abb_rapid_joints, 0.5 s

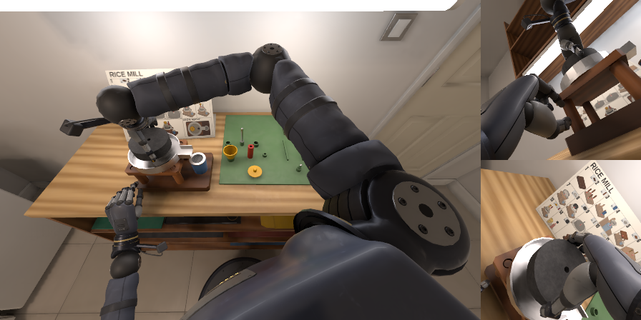R joints 100 17 -97 96 61 -82 86, 579 2 179, 1 -1 -100, 100 -7 1, 96, tips 15 -14 121, 21 115 118, 4 115 121, -13 111 119, -28 108 100. L joints -8 14 -17 101 -2 29 14, 521 101 69, 89 -42 -17, -16 7 -98, 10, tips 15 -29 124, 15 -64 126, 7 -44 74, -10 -40 66, -21 -40 60. Torso joints 707. Base. Head -34 52. Camera 114 -42 552, 52 -35 -78, -56 -83 0
T_ROB_R: MoveAbsJ [99.8,16.8,-97.3,95.9,61.2,-81.5,86.5], vmax, fine, tool0;
T_ROB_R: g_MoveTo 96.0;
T_ROB_R: Set_thumb [14.9,-14.3,121.0];
T_ROB_R: Set_index [21.1,114.7,117.6];
T_ROB_R: Set_middle [4.1,114.9,120.6];
T_ROB_R: Set_ring [-12.9,111.4,119.3];
T_ROB_R: Set_little [-28.3,108.3,99.6];
T_ROB_L: MoveAbsJ [-8.3,14.1,-16.7,101.1,-1.6,28.8,14.0], vmax, fine, tool0;
T_ROB_L: g_MoveTo 9.9;
T_ROB_L: Set_thumb [14.7,-29.3,124.2];
T_ROB_L: Set_index [15.1,-64.4,125.8];
T_ROB_L: Set_middle [6.7,-43.9,73.6];
T_ROB_L: Set_ring [-9.9,-40.2,66.3];
T_ROB_L: Set_little [-21.2,-39.5,59.6];
Set_torso [707.1];
Set_base [0.0,0.0,0.0];
Set_head [-33.7,51.6];

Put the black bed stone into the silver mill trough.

T_ROB_R: MoveAbsJ [99.3,16.9,-97.5,96.4,60.4,-81.5,87.2], vmax, fine, tool0;
T_ROB_R: Set_thumb [12.3,15.2,125.0];
T_ROB_R: Set_index [20.2,104.3,121.3];
T_ROB_R: Set_middle [4.9,102.3,122.9];
T_ROB_R: Set_ring [-11.0,101.5,122.2];
T_ROB_R: Set_little [-28.4,109.2,99.3];
T_ROB_L: MoveAbsJ [-8.5,14.1,-16.7,101.3,-1.6,28.9,14.0], vmax, fine, tool0;
T_ROB_L: g_MoveTo 10.1;
T_ROB_L: Set_thumb [14.6,-29.1,124.2];
T_ROB_L: Set_index [15.7,-64.0,125.8];
T_ROB_L: Set_middle [6.6,-43.9,73.8];
T_ROB_L: Set_ring [-9.9,-40.2,66.4];
T_ROB_L: Set_little [-20.9,-39.6,58.9];
